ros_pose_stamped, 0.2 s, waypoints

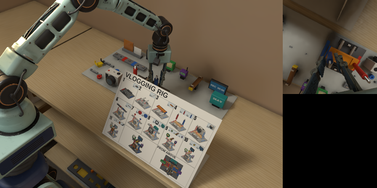R 613 -178 118, 0 -1 -100, -67 75 -1, 34. Base. Camera -198 -658 912, 60 41 -69, 61 -79 5
pose: {position: {x: 0.6126, y: -0.1783, z: 0.1182}, orientation: {x: -0.357, y: 0.934, z: -0.005, w: 0.001}}
gripper: {position: 0.0338}
base: {forward: 0.0000, left: 0.0000, turn_left: 0.000}

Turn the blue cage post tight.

pose: {position: {x: 0.6121, y: -0.1792, z: 0.1171}, orientation: {x: -0.580, y: 0.815, z: -0.004, w: 0.002}}
gripper: {position: 0.0328}
base: {forward: 0.0000, left: -0.0002, turn_left: 0.000}
